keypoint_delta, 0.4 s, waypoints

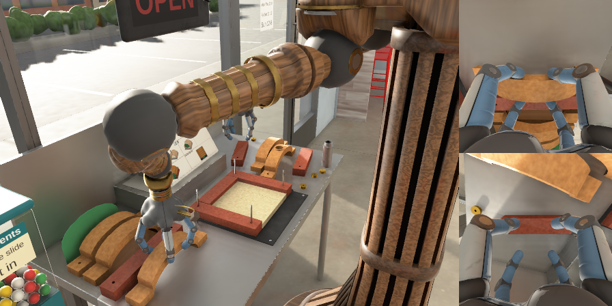R 27 669 1604, 0 100 0, -82 0 -57, 93, tips 0 -56 179, 56 0 178, 0 56 179, -56 0 179. L -208 709 843, 0 100 0, 27 0 -96, 74, tips 0 47 178, 46 2 178, -2 -46 178, -46 -2 178. Base. Camera 787, -2 43 90, 100 4 0

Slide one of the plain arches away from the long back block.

R501500500t500500500i500500500m500499500r500500500 L533499479496501515504501487t500492498i490497497m502511496r511503497 B500500500
